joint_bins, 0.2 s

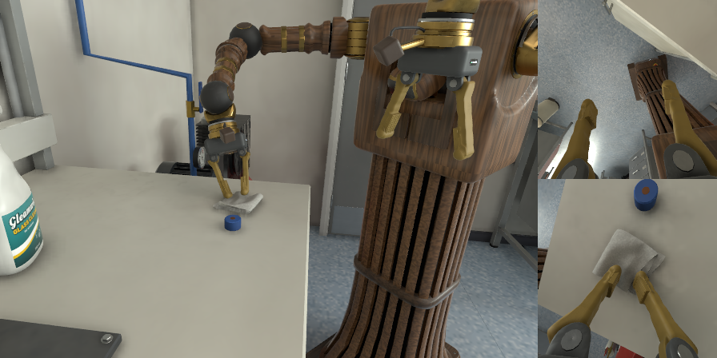R joints 89 46 69 94 -74 -49 -10, 495 -179 904, 3 42 -91, 75 -61 -25, 21. L joints 152 14 22 111 -30 -49 34, 428 186 1102, 0 0 -100, 0 -100 0, 100. Torso joints 457. Camera 889 425 1230, -58 -72 -38, -79 62 3

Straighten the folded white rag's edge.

140 125 118 139 107 129 150 54 128 128 128 128 128 128 128 255 128
